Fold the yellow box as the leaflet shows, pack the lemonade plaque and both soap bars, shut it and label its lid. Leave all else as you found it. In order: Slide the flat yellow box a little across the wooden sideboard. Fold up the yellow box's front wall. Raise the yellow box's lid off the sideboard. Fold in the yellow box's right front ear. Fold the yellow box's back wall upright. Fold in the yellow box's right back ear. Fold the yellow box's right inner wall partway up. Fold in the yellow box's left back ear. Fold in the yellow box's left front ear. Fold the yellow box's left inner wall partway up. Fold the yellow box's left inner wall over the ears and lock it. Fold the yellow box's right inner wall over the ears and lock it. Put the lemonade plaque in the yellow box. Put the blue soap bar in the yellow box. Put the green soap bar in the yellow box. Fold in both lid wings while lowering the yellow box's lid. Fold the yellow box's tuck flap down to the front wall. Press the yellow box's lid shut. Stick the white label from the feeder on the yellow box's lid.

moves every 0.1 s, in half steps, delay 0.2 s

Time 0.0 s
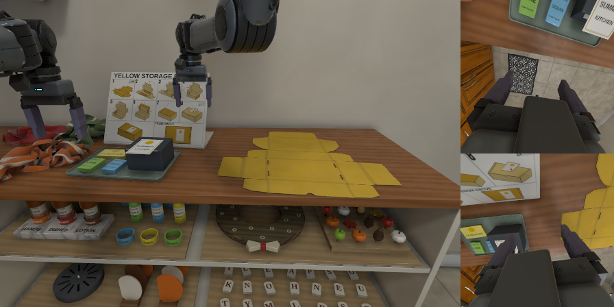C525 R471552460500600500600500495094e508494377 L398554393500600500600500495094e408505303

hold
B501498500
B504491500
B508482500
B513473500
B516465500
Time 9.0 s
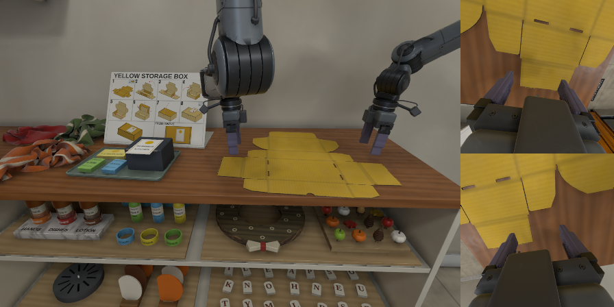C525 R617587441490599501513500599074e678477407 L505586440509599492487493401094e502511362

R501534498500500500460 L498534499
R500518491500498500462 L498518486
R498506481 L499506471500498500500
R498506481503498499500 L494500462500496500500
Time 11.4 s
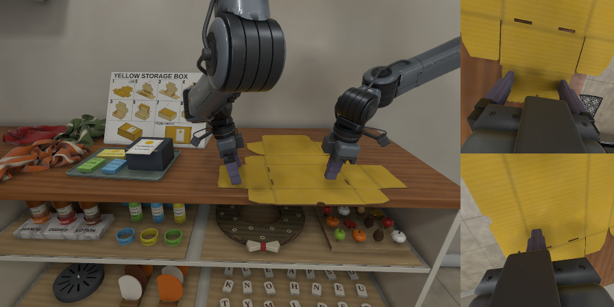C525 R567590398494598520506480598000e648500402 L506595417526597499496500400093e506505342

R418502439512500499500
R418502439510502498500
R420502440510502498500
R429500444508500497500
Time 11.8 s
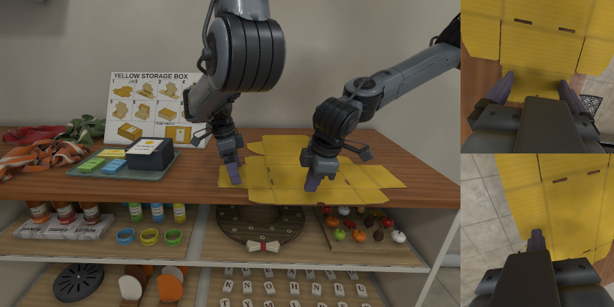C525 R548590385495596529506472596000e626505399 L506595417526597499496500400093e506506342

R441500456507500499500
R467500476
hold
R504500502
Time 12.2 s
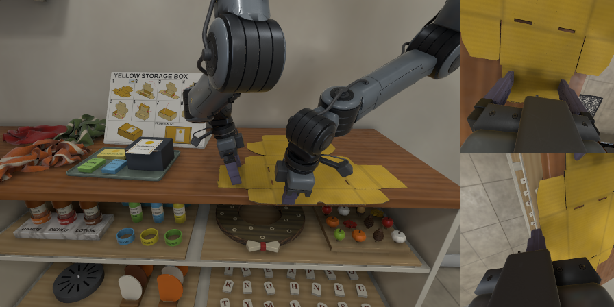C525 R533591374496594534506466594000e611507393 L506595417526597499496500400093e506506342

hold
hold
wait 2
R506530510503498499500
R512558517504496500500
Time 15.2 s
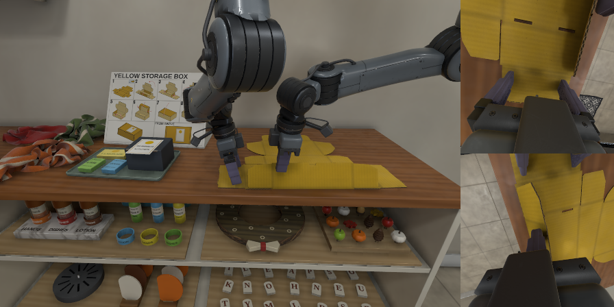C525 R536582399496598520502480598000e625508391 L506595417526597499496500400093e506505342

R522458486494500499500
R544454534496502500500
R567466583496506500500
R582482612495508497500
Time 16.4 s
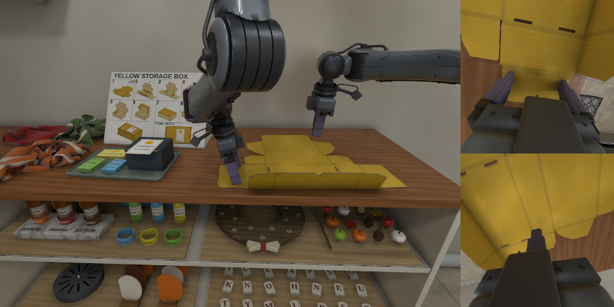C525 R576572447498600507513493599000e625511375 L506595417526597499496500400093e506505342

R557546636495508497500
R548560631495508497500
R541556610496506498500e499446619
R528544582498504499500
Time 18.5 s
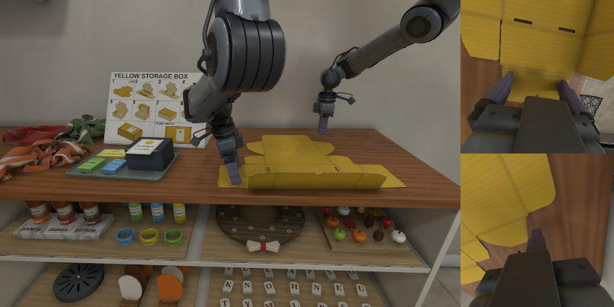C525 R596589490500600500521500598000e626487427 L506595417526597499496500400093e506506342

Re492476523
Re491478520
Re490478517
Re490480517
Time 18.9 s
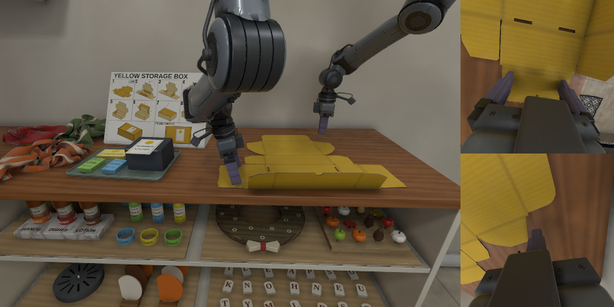C525 R596589490500600500521500598000e625482432 L506595417526597499496500400093e506505342

Re490482515
Re491484514
Re491484514
Re492484512
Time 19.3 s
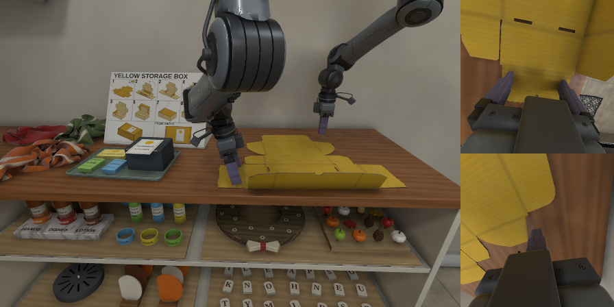C525 R596589490500600500521500598000e623478435 L506595417526597499496500400093e506505342

Re494484513
R499500502e495484511
Re496484509
Re498482510
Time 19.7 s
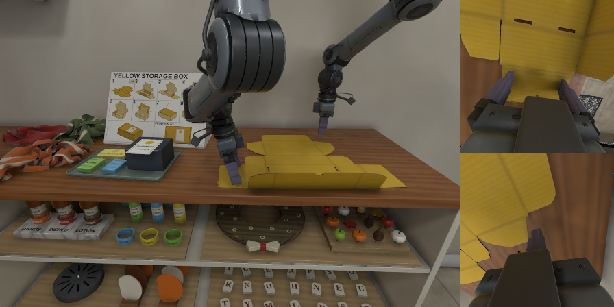C525 R596589490500600500521500598000e622474438 L506595417526597499496500400093e506506342

R499514497501502498500
R498538495
R495544491e426532469
R496528494
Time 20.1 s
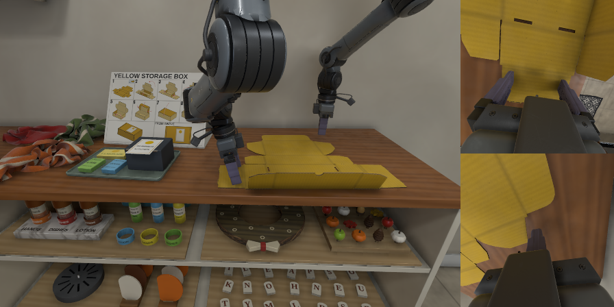C525 R596593490500600500522500598000e616475437 L506595417526597499496500400093e506506342

R496512489
R495506478
R493502477
R494500484501500503500
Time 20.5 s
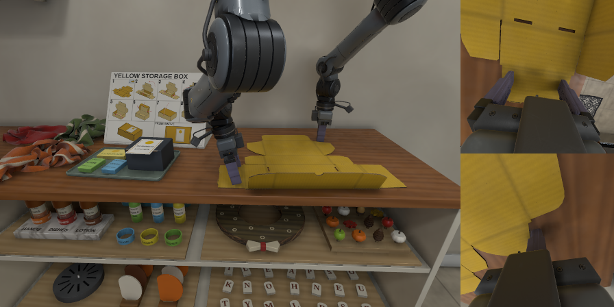C525 R594596487500600501522499598000e615476436 L506595417526597499496500400093e506506342

R494500488500498509500
R493500492500498518500
R493498492501498525500
R493496492501498531500
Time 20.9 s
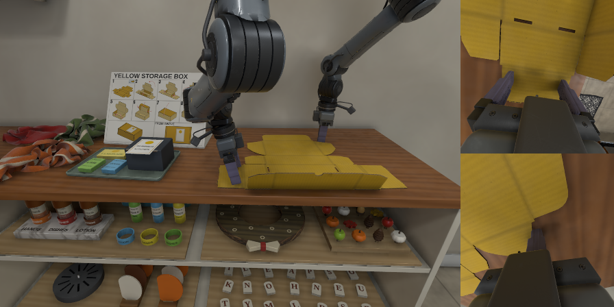C525 R595596486495600503522499598000e625476437 L506595417525597499495500400093e506506342

R493494492501506527500
R494496490498518514500
R494498490495526506500
R494496493494530504500
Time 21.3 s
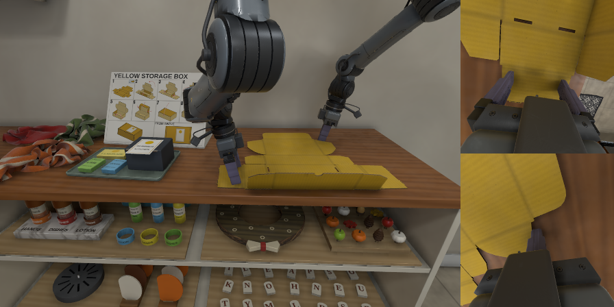C525 R595595486479598505529501596000e637476435 L506595417525597499495500400093e505506342

R494488495491522505500
R492478494486508507500
R493460488479498508500
R492440480474492508500
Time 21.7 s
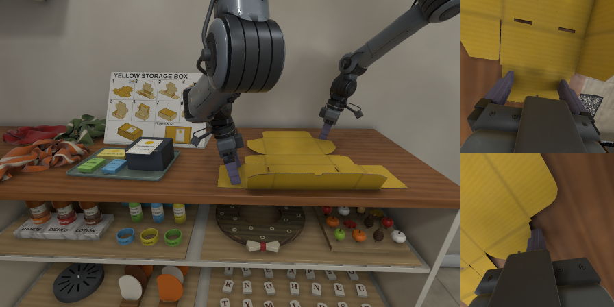C525 R595593485478598504543506590000e639476434 L506595417525597499495500400093e505506342

R492424465472488509500
R494414448472488509500
R496414434480488506500
R499422422493486501500
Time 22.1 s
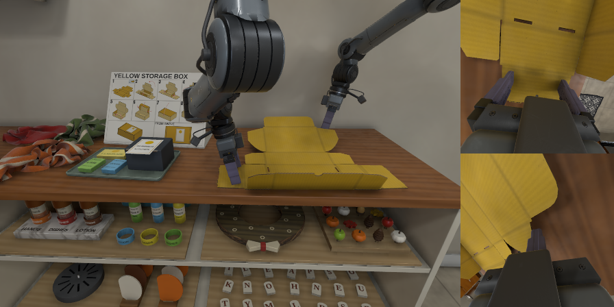C525 R595577480473595483536526590000e643468439 L506595417525597499495500400093e505506342

R502432412505484498500
R505440411515484496500
R509448411519484493500
R508456409521482492500
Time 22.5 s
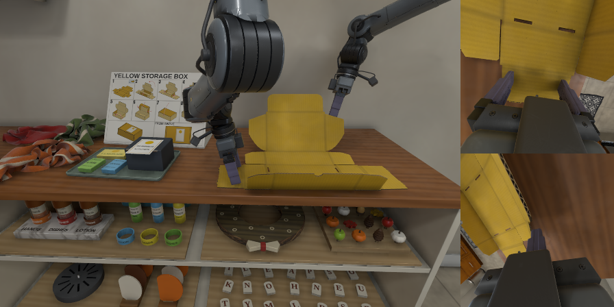C525 R595561463477596484526522594000e663462433 L506595417525597499494500400093e505506342

R505466405522480495500
R504478402524480496500e544492468
R503490400518484495500
R502504399508488497500
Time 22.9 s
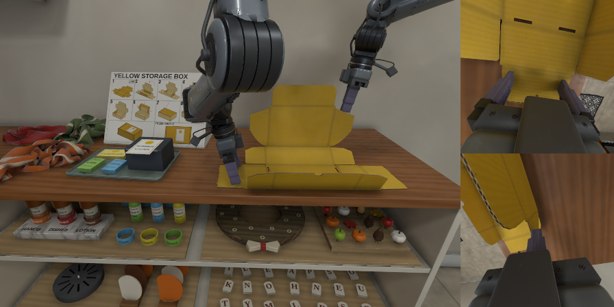C525 R596553442482598499514504599000e675460425 L506595417525597499494500400093e505506342

R487516407502492496500
R462522427498492495500
R433522450494492495500e420538542
R411522473492492494500e389530560
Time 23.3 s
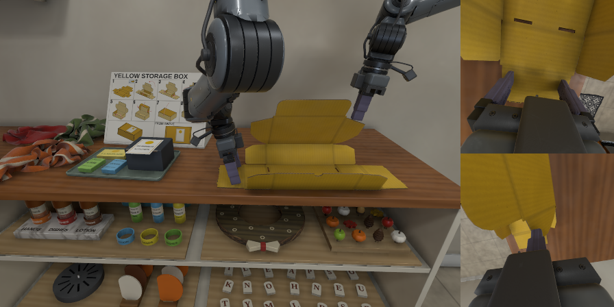C525 R592556423486599501506500600000e673465423 L506595417525597499494500400093e505506342

R402526491493492492500e377530554
R402536500494496493500e376534536
R408546507497498492500
R414552512500498491500
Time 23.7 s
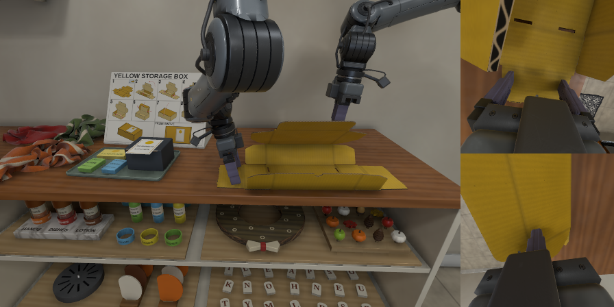C525 R572562420491599496502504600000e649472434 L506595417525597499494500400093e505506342

R416556518500500491500
R421560522500500491500
R428558526501500494500
R438556524502500496500
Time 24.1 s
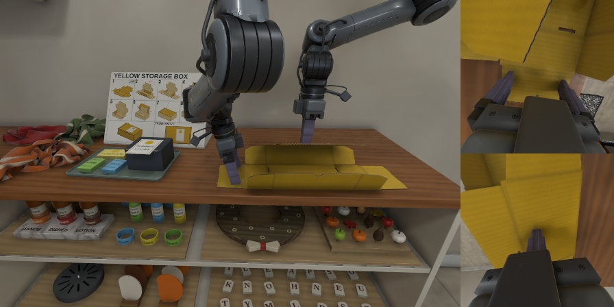C525 R553574424498600495501505600000e623479434 L506595417525597499494500400093e505506342

R452552513501502498500
R469544496
R479532492
hold
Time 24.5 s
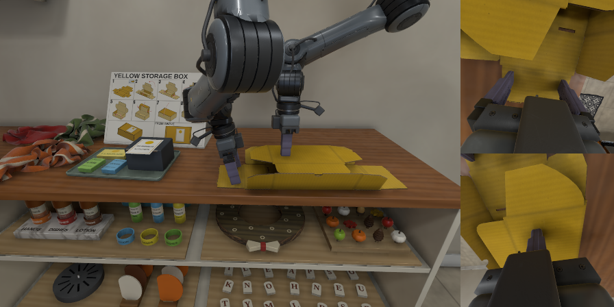C525 R544584425502600494501506600000e610482431 L506595417525597499495500400093e505506342

hold
R483514507
hold
hold
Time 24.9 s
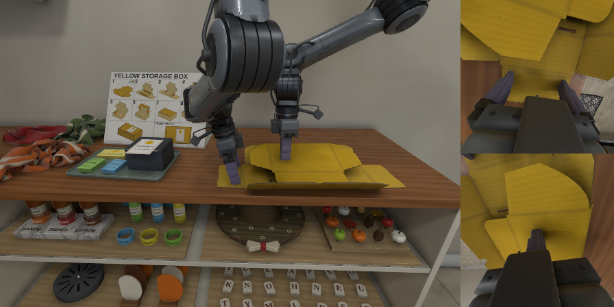C525 R544586424503600494501506600000e608483429 L506595417525597499496500400093e505506342

hold
hold
hold
R482510505
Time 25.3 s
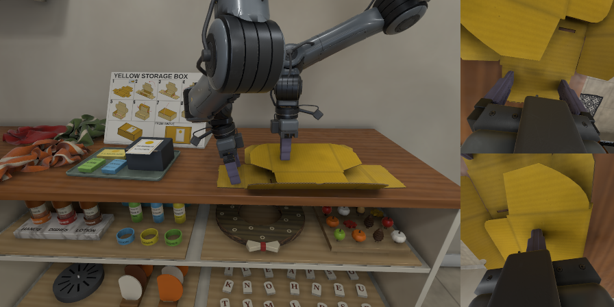C525 R544586424503600494501506600000e608483429 L506595417525597499496500400093e505506342

hold
R487506505
R506488510
R532466513
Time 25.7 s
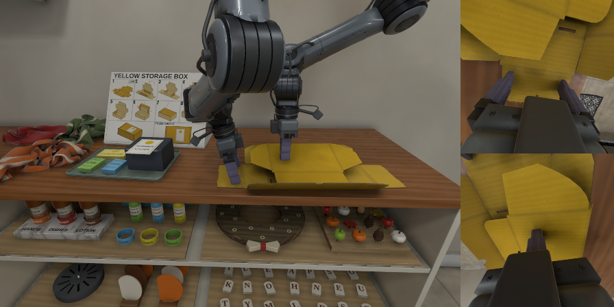C525 R544586425503600494502506600000e608483429 L506595417525597499496500400093e505506342

R566452509
R590446501500500504500
R594444498500500509500
R594444498500500509500
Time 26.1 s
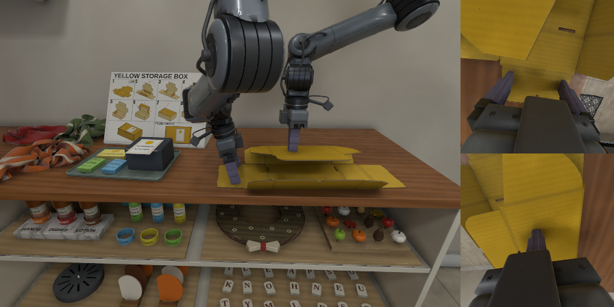C525 R555576426499600495502505600000e624480434 L506595417525597499496500400093e506506342

R590444501500500509500
R590442503501502512500
R591444512504506511500
R591446523505508509500
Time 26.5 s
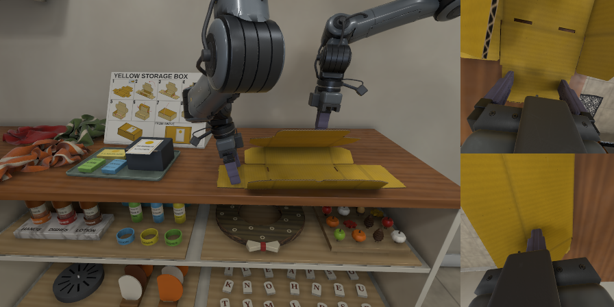C525 R573564426491599496502504600000e650473433 L506595417525597499496500400093e506506342

R586446534505510509500
R580454542505512509500e596446461
R563476563505512509500e569458466
R546500580504508511500e543474474
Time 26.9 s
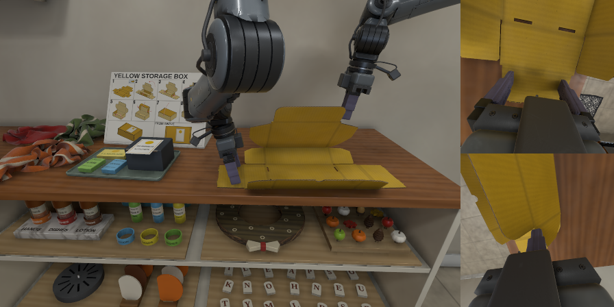C525 R592553433484599501509501600000e674462425 L506595417525597499496500400093e506506342

R555522566502496514500
R573538541502486514500
R572560521504484515500
R554578517507490517500
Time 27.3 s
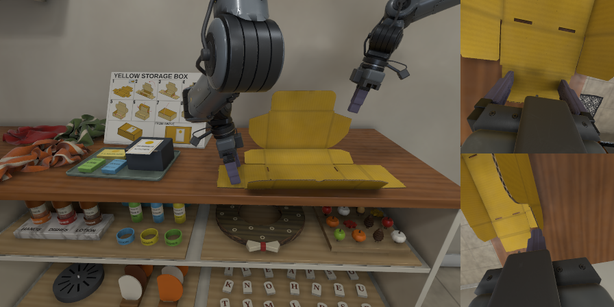C525 R605556446474597502507500600000e684458417 L506595417525597499496500400093e506506342

R534592512510498516500
R518598509511502514500
R499598506509502513500e477546492
R483588503507504512500e468548498
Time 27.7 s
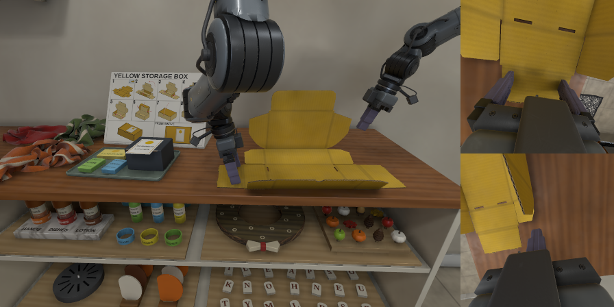C525 R613575450463593507504494600000e686464409 L506595417525597499496500400093e505506342

R462556482506502512500e476540495
R453526455504502506500
R467502438510506502500
R485490429520510501500
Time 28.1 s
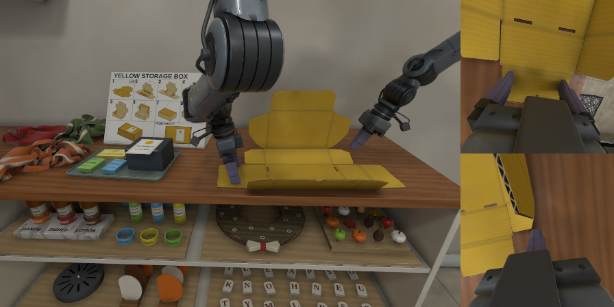C525 R606588446456589512506490599000e681473408 L506595417525597499496500400093e506506342

R485488429527512499500
R468488436529514496500
R453492449525512490500
R441496461519510487500
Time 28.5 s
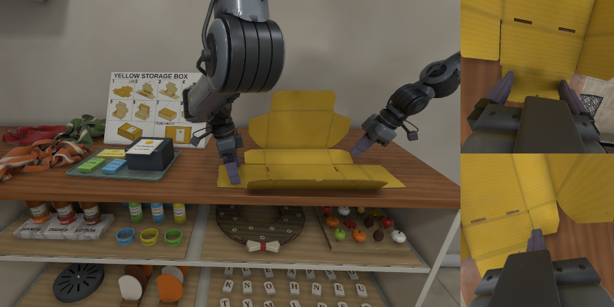C525 R600586431459586531514473595000e686476395 L506595417525597499496500400093e506506342

R432502476512506484500e447552504
R427508490505502480500e435552520
R434512508503502479500e431548525
R446516516501500483500
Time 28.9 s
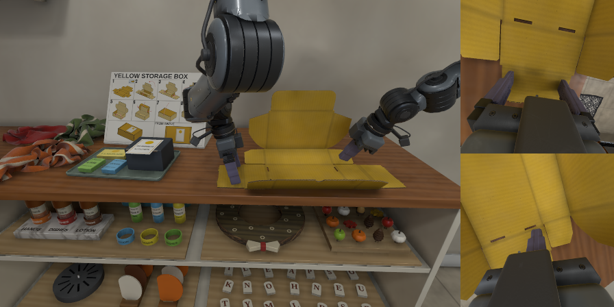C525 R588586426469586541515462591000e679484394 L506595417525597499496500400093e505506342

R469510514501500489500
hold
hold
hold
